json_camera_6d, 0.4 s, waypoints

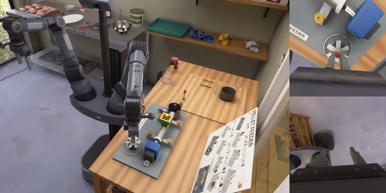R -703 -194 1246, -5 78 62, -90 -31 31, 70. L -59 210 1064, -4 78 62, 8 62 -78, 14. Base. Camera 910, 5 -78 -62
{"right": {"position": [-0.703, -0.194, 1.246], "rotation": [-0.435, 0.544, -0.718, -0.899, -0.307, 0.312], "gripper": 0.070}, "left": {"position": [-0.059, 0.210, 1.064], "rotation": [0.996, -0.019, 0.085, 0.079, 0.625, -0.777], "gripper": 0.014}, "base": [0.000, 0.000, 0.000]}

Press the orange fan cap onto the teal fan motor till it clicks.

{"right": {"position": [-0.703, -0.195, 1.247], "rotation": [-0.435, 0.544, -0.718, -0.899, -0.307, 0.312], "gripper": 0.070}, "left": {"position": [-0.059, 0.218, 1.071], "rotation": [0.996, -0.019, 0.086, 0.079, 0.624, -0.777], "gripper": 0.000}, "base": [0.000, 0.000, 0.000]}
